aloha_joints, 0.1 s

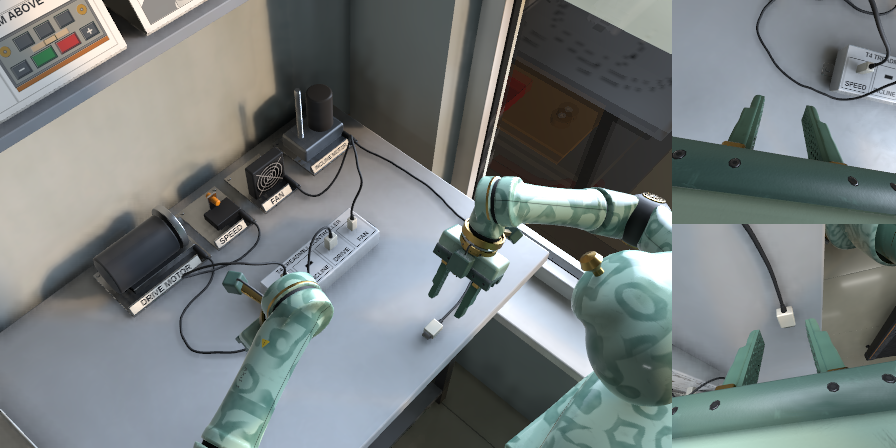R joints 65 30 -54 113 116 -111 7, 439 -48 61, -7 46 -89, -99 -16 0, 46. L joints 89 54 -66 118 106 -119 -72, 533 256 143, 42 7 -90, 16 -99 0, 42. Torso joints 259. Base. Camera 25 479 1162, 48 -34 -81, -60 -80 -1
[1.550, 0.934, -1.158, 2.064, 1.854, -2.081, -1.254, 0.38, 1.137, 0.528, -0.939, 1.972, 2.017, -1.930, 0.126, 0.42, 0.259, 0.000, 0.000, 0.000]

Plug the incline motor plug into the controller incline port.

[1.549, 0.934, -1.158, 2.063, 1.853, -2.080, -1.256, 0.38, 1.107, 0.504, -0.950, 1.963, 1.966, -1.916, 0.114, 0.42, 0.259, 0.000, 0.000, 0.000]
